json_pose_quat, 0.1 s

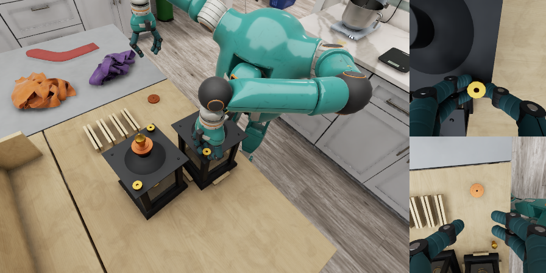R 271 -375 268, 0 0 -100, -93 37 0, 37, tips 0 -28 146, 12 26 147, -12 27 147. L 510 49 225, -2 -1 -100, 31 95 -2, 15, tips 0 17 145, 12 -16 147, -12 -14 146. Base. Camera 827 197 770, -53 -27 -80, -53 85 7
{"right": {"position": [0.271, -0.375, 0.268], "rotation": [0.001, -0.561, 0.828, 0.001], "gripper": 0.037, "thumb": [0.000, -0.028, 0.146], "index": [0.012, 0.026, 0.147], "middle": [-0.012, 0.027, 0.147]}, "left": {"position": [0.510, 0.049, 0.225], "rotation": [0.010, -0.159, -0.987, 0.008], "gripper": 0.015, "thumb": [0.000, 0.017, 0.145], "index": [0.012, -0.016, 0.147], "middle": [-0.012, -0.014, 0.146]}, "base": [0.000, 0.000, 0.000]}

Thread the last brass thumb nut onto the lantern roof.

{"right": {"position": [0.271, -0.376, 0.268], "index": [0.012, 0.027, 0.146]}, "left": {"position": [0.510, 0.047, 0.224], "rotation": [0.012, -0.409, -0.912, 0.005], "gripper": 0.001, "thumb": [0.000, -0.003, 0.136], "index": [0.012, 0.001, 0.140], "middle": [-0.012, -0.001, 0.141]}}
